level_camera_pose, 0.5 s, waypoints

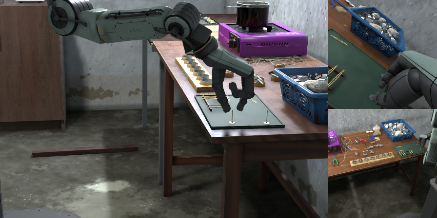R 183 426 1328, 8 100 1, 99 -8 11, 5, tips 19 39 149, 21 73 150, 8 53 90, -13 48 79. Camera 480, 0 31 95, 100 -1 0
R546606582508600501599492511005t500500500i500500500m500500500r500500500

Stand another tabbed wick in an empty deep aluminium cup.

R546608582508600500599492511001t500504500i500496500
